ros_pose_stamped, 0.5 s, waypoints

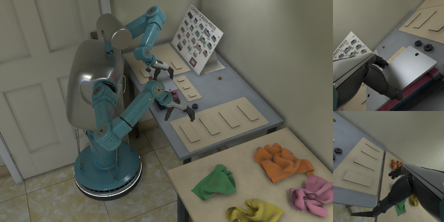R 474 -370 194, 0 0 -100, 100 0 0, 96, tips 15 -12 123, 21 106 124, 4 106 125. L 407 31 114, 0 0 -100, -93 -36 0, 86, tips 15 3 125, 21 -98 126, 4 -98 125. Base. Camera 402 -1535 1318, 1 73 -68, 100 -3 -2
right_pose: {position: {x: 0.4742, y: -0.3703, z: 0.1939}, orientation: {x: -0.707, y: -0.707, z: 0.000, w: 0.000}}
right_gripper: {position: 0.0960}
right_thumb: {thumb_x: 0.0150, thumb_y: -0.0120, thumb_z: 0.1231}
right_index: {index_x: 0.0212, index_y: 0.1056, index_z: 0.1243}
right_middle: {middle_x: 0.0040, middle_y: 0.1063, middle_z: 0.1253}
left_pose: {position: {x: 0.4073, y: 0.0314, z: 0.1145}, orientation: {x: 0.826, y: -0.564, z: 0.001, w: 0.001}}
left_gripper: {position: 0.0859}
left_thumb: {thumb_x: 0.0148, thumb_y: 0.0028, thumb_z: 0.1251}
left_index: {index_x: 0.0209, index_y: -0.0979, index_z: 0.1255}
left_middle: {middle_x: 0.0038, middle_y: -0.0984, middle_z: 0.1253}
base: {forward: 0.0000, left: 0.0000, turn_left: 0.000}

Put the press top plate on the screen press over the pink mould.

right_pose: {position: {x: 0.4740, y: -0.3703, z: 0.1940}, orientation: {x: -0.707, y: -0.707, z: 0.000, w: 0.000}}
left_pose: {position: {x: 0.4073, y: 0.0313, z: 0.1111}, orientation: {x: 0.826, y: -0.564, z: 0.002, w: 0.000}}
left_gripper: {position: 0.0710}
left_thumb: {thumb_x: 0.0168, thumb_y: -0.0342, thumb_z: 0.1241}
left_index: {index_x: 0.0201, index_y: -0.0710, index_z: 0.1265}
left_middle: {middle_x: 0.0040, middle_y: -0.0840, middle_z: 0.1251}
